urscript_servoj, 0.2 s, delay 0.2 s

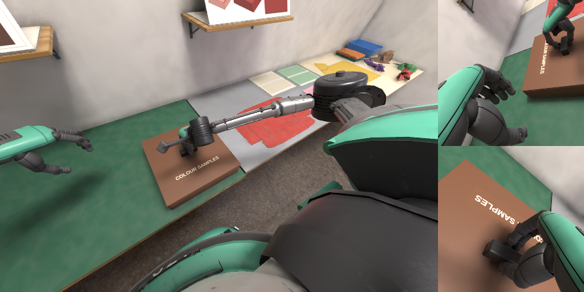R joints 78 53 -99 123 30 -69 85, 450 -122 88, 1 1 -100, 100 1 1, 16, tips 14 30 124, 22 60 126, 6 61 125, -10 43 56, -22 42 51. L joints 31 64 -25 121 -93 56 160, 455 163 227, 13 -20 -97, -54 81 -24, 50, tips 15 -14 124, 21 -79 126, 4 -79 125, -13 -79 122, -28 -82 109. Torso joints 272. Base. Head -30 48. Camera 109 -39 558, 51 -33 -80, -50 -87 5
servoj([1.3648, 0.9199, -1.7338, 2.1424, 0.5167, -1.2005, 1.4873]) # right
rq_move(213) # right
set_thumb([0.014, 0.030, 0.124]) # right
set_index([0.022, 0.060, 0.126]) # right
set_middle([0.006, 0.061, 0.125]) # right
set_ring([-0.010, 0.043, 0.056]) # right
set_little([-0.022, 0.042, 0.051]) # right
servoj([0.5455, 1.1110, -0.4277, 2.1106, -1.6260, 0.9847, 2.8009]) # left
rq_move(122) # left
set_thumb([0.015, -0.014, 0.124]) # left
set_index([0.021, -0.079, 0.126]) # left
set_middle([0.004, -0.079, 0.125]) # left
set_ring([-0.013, -0.079, 0.122]) # left
set_little([-0.028, -0.082, 0.109]) # left
set_torso([0.272])
set_base([0.000, 0.000, 0.0000])
set_head([-0.5223, 0.8378])

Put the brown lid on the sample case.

servoj([1.3692, 0.9223, -1.7299, 2.1466, 0.5227, -1.2040, 1.4837]) # right
rq_move(252) # right
set_thumb([0.020, 0.064, 0.110]) # right
set_index([0.020, 0.041, 0.118]) # right
set_middle([0.005, 0.046, 0.117]) # right
set_little([-0.021, 0.042, 0.051]) # right
servoj([0.5438, 1.1117, -0.4275, 2.1109, -1.6259, 0.9835, 2.8003]) # left
rq_move(121) # left
set_index([0.021, -0.080, 0.126]) # left
set_ring([-0.013, -0.080, 0.122]) # left
set_head([-0.5195, 0.8378])
